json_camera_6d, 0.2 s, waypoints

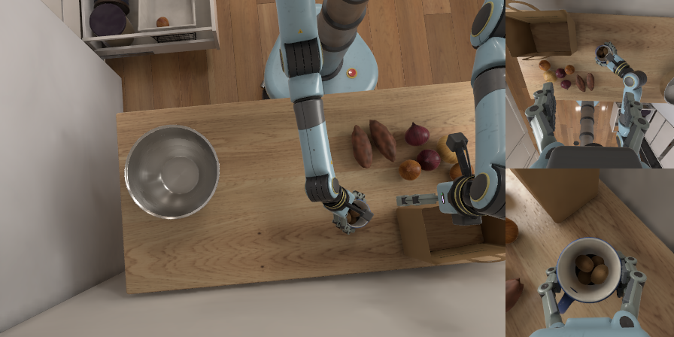R 295 133 1144, 55 38 74, -49 87 -8, 79. L 352 58 785, 0 10 100, -100 9 -1, 104. Camera 1206, 0 -9 -100
{"right": {"position": [0.295, 0.133, 1.144], "rotation": [0.674, 0.324, -0.664, -0.493, 0.866, -0.078], "gripper": 0.079}, "left": {"position": [0.352, 0.058, 0.785], "rotation": [0.091, 0.991, -0.096, -0.996, 0.090, -0.006], "gripper": 0.104}}

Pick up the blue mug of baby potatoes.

{"right": {"position": [0.288, 0.127, 1.117], "rotation": [0.670, 0.330, -0.665, -0.501, 0.862, -0.077], "gripper": 0.069}, "left": {"position": [0.352, 0.058, 0.785], "rotation": [0.091, 0.991, -0.097, -0.996, 0.091, -0.006], "gripper": 0.104}}
